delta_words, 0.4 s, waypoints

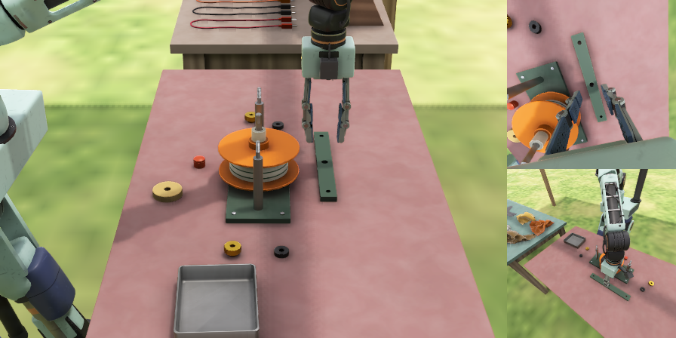R 134 721 1386, 1 100 0, 100 -1 -3, 47. Base. Camera 805, 0 50 86, 100 1 0

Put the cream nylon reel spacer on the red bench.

R left 24 up 106 near 10 tipaway 0 B500500500
